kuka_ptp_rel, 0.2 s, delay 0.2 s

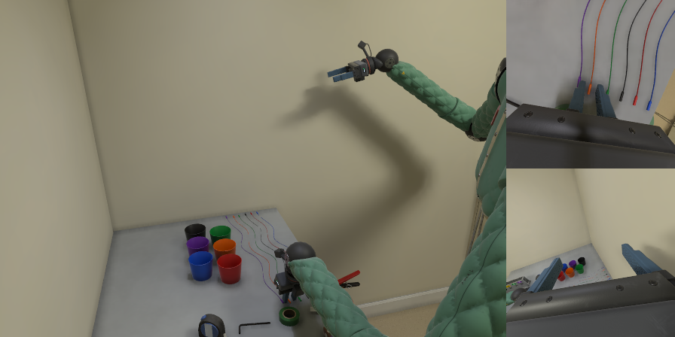R joints 0 59 23 131 -111 50 6, 665 -458 629, 89 39 -25, 41 -91 2, 110. L joints 20 37 -52 106 -144 69 5, 643 124 17, 25 -24 -94, -71 -71 0, 20. Torso joints 913. Camera 308 1054 845, 40 -84 -36, -91 -42 -4

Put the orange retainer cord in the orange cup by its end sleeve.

R: PTP_REL {A1 -0.06, A2 -0.03, A3 0.12, A4 0.11, A5 0.00, A6 0.05, A7 0.03}
L: PTP_REL {A1 -0.05, A2 0.06, A3 0.02, A4 0.11, A5 -0.04, A6 -0.01, A7 0.04}
L: GRIP(0.3)
